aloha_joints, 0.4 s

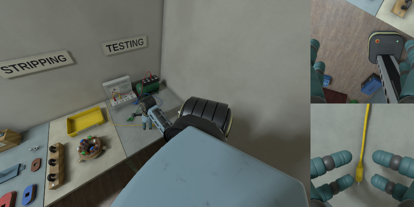R joints -13 0 20 121 8 -103 33, 343 -336 35, 11 1 -99, 64 -76 6, 22, tips 19 -19 109, 19 19 109, -19 19 109, -19 -19 109. L joints 95 64 -86 101 -86 98 -53, 474 309 291, 0 0 -100, 0 -100 0, 112, tips 19 66 131, 19 -66 131, -19 -66 131, -19 66 131. Torso joints 786. Base. Head -57 49. Camera 95 -64 663, 36 -55 -76, -84 -55 0
[1.665, 1.112, -1.509, 1.759, -1.501, 1.706, -0.918, 1.00, 0.019, 0.066, 0.131, 0.019, -0.066, 0.131, -0.019, -0.066, 0.131, -0.019, 0.066, 0.131, -0.225, 0.008, 0.342, 2.120, 0.132, -1.806, 0.579, 0.20, 0.019, -0.019, 0.109, 0.019, 0.019, 0.109, -0.019, 0.019, 0.109, -0.019, -0.019, 0.109, 0.786, 0.000, 0.000, 0.000, -0.992, 0.858]

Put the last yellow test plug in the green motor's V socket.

[1.665, 1.113, -1.509, 1.760, -1.501, 1.706, -0.917, 1.00, 0.019, 0.066, 0.131, 0.019, -0.066, 0.131, -0.019, -0.066, 0.131, -0.019, 0.066, 0.131, -0.187, 0.018, 0.312, 2.067, 0.078, -1.890, 0.624, 0.20, 0.019, -0.019, 0.109, 0.019, 0.019, 0.109, -0.019, 0.020, 0.109, -0.019, -0.019, 0.109, 0.786, 0.000, 0.000, 0.000, -0.991, 0.858]
